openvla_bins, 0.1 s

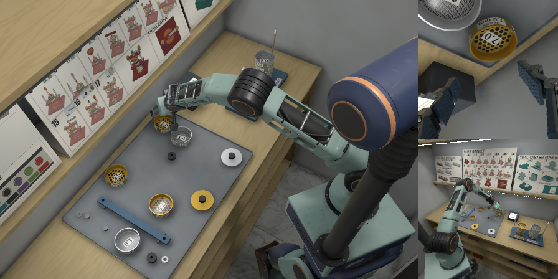R -157 -113 1518, -21 6 98, -92 31 -22, 91. Base. Camera 1252, 0 -59 -81

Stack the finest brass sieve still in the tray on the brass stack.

125 133 131 128 127 128 169 128 128 128
